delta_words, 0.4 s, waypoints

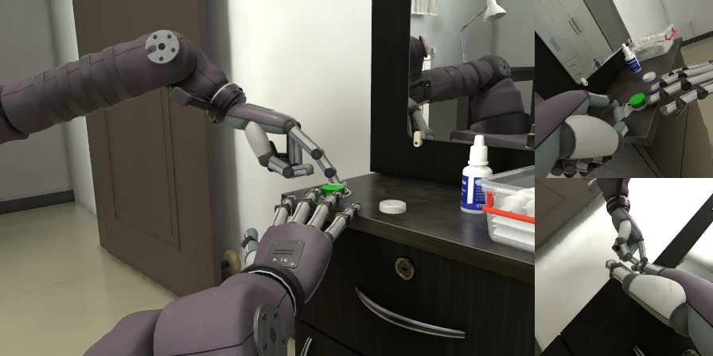R 35 257 542, 31 67 68, 15 -74 66, 46, tips 76 99 97, 35 154 115, 6 166 121, -23 157 116, -51 131 100. L 19 177 686, 21 96 -20, -95 25 20, 0, tips 35 -88 105, 31 -121 139, 5 -31 67, -9 -29 61, -21 -31 56. Camera 789, -1 21 98, 100 4 0

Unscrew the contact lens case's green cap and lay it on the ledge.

R right 1 away 2 tipaway 0t500500500i500500500m500500500r500500500l500499501 L left 4 down 21 away 2 tipleft 1t500500500i497508504m500500500r500500500l500500500
